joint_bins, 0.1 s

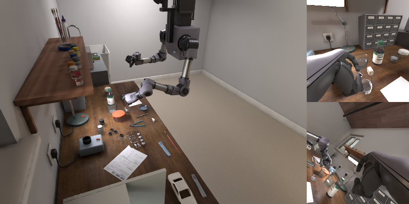R joints -17 37 115 -59 37 87, 419 -189 1012, 57 57 -59, 29 53 80, 8, tips 16 30 108, 22 63 109, 5 43 74, -11 40 66, -27 38 59. L joints 7 10 107 40 -67 12, 536 200 861, 7 -58 -81, -99 3 -11, 5, tips 16 -31 108, 22 -58 110, 5 -45 64, -12 -43 57, -28 -39 52. Torso joints 600. Base. Camera 791 1435 1588, -30 -81 -51, -94 35 0

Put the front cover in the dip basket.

128 128 128 128 128 128 20 128 128 128 128 128 128 128 128 128 128 128 128 128 128 128 130 126 124 121 123 139 0 128 128 128 128 128 128 128 128 128 128 128 128 128 128 128 128 128 128 128
